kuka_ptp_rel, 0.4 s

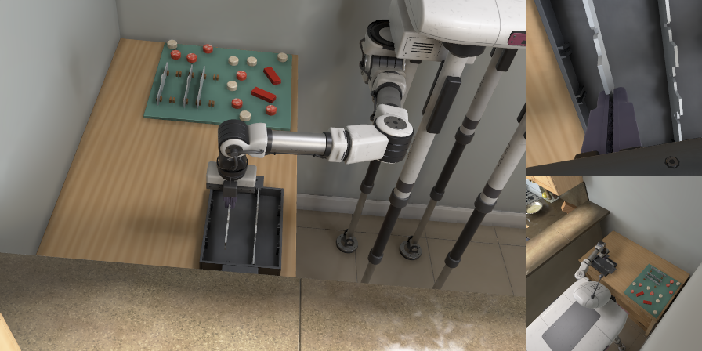R joints -90 98 86 83 80 95 97, 630 421 93, 0 -4 -100, -100 2 0, 2. Torso joints 598. Base. Camera 602 1287 1140, -4 -68 -74, -100 -3 8

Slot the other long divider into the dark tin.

PTP_REL {A1 -0.50, A2 -1.27, A3 1.15, A4 -0.76, A5 1.16, A6 -1.16, A7 1.53}
GRIP(0.3)
